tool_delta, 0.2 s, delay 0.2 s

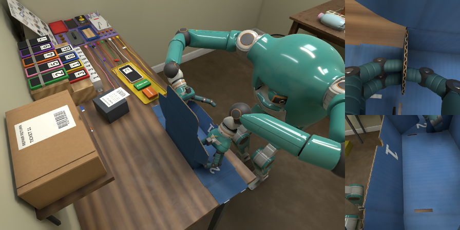R 92 696 601, 45 56 -69, -86 7 -50, 126, tips 0 -102 126, 12 104 127, -12 101 130. L 99 714 397, -48 83 -29, -53 -2 85, 0, tips 0 9 127, 12 -6 129, -12 -6 131. Base. Camera 739, -1 75 66, 100 2 0

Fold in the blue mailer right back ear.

R499517501500499500500t500499499i500499501m500501499 L493498512501498500501t500485490i500514493m500515491 B500500500
